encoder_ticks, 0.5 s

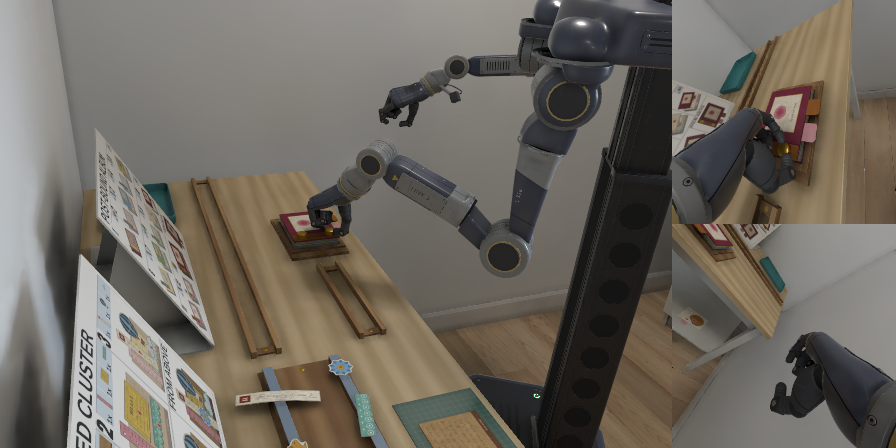R joints 105 75 -101 110 82 -33 -36, 436 -396 141, 33 -17 -93, 83 53 20, 20, tips 16 23 106, 17 72 107, 6 44 74, -10 40 66, -21 39 59. L joints 0 12 -10 99 7 -75 -8, 495 111 33, 0 1 -100, -94 33 0, 7, tips 17 -30 107, 19 -62 108, 7 -43 64, -9 -41 57, -21 -41 52. Torso joints 590. Base. Camera 235 1258 639, 19 -88 -44, -97 -23 4
3245,2906,895,3296,2977,1667,1643,20,16,23,106,17,72,107,6,44,74,-10,40,66,-21,39,59,2044,2188,1938,3177,2131,1196,1954,7,17,-30,107,19,-62,108,7,-43,64,-9,-41,57,-21,-41,52,590,0,0,2048

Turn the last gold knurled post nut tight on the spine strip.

3243,2906,895,3294,2976,1667,1644,19,16,23,106,16,72,107,6,44,74,-10,40,66,-21,39,60,2148,2358,1933,2955,2497,993,1304,0,19,-47,97,22,-44,97,7,-44,63,-10,-43,56,-21,-41,51,590,0,0,2048
